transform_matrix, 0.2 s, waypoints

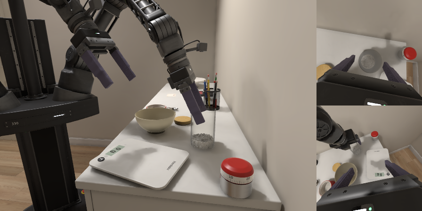R 478 197 217, 47 34 -81, 58 -82 -1, 110. L 589 395 104, 32 27 -91, 65 -76 0, 100. Camera 975 -8 282, -81 53 -27, 56 83 -4
right matrix: 0.665 0.579 0.472 0.478 0.466 -0.815 0.343 0.197 0.583 -0.008 -0.812 0.217; gripper: 0.110
left matrix: 0.693 0.648 0.316 0.589 0.590 -0.761 0.269 0.395 0.415 0.000 -0.910 0.104; gripper: 0.100

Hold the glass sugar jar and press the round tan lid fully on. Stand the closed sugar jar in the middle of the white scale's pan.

right matrix: 0.588 0.649 0.483 0.489 0.481 -0.761 0.435 0.215 0.650 -0.023 -0.759 0.211
left matrix: 0.685 0.668 0.291 0.569 0.615 -0.744 0.260 0.389 0.390 0.001 -0.921 0.141; gripper: 0.094
